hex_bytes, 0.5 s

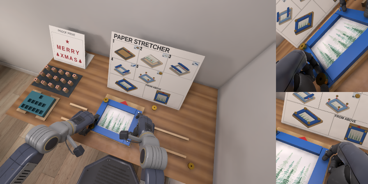R 6 623 152, -41 90 14, 35 1 94, 44, tips 17 8 124, 15 89 124, 6 43 74, -10 40 66, -22 39 59. L -195 637 149, 0 100 0, -55 0 -83, 14, tips 19 -27 106, 18 -67 108, 7 -45 70, -10 -41 62, -22 -40 56. Base. Camera 1470, 3 88 47, 100 -4 0

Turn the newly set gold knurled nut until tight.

8008008008008008008B18037EE7FE800800800800800800800800800800800800800800800800800800FFF7D07B67EE82284B7E2800800800800800800800800800800800800
